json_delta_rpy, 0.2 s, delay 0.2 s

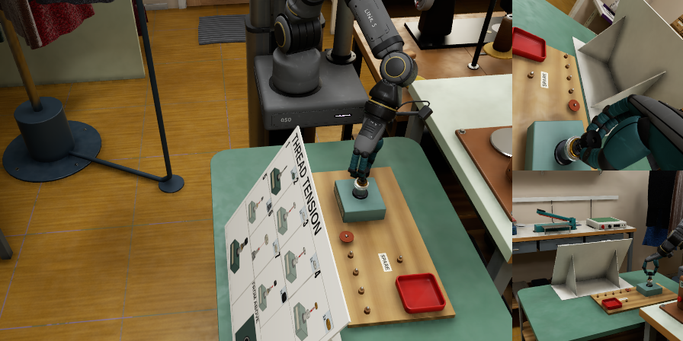R 511 69 117, -1 1 -100, 68 -74 -2, 17, tips 12 24 104, 20 53 105, 5 54 104. Base. Camera 1277 -230 840, -74 7 -67, 11 99 -2

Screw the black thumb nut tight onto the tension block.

{"arm": {"position": {"x": 0.1, "y": 0.9, "z": -0.7}, "rotation": {"roll": 0.0, "pitch": 0.2, "yaw": -21.3}, "grip": 0.02}}
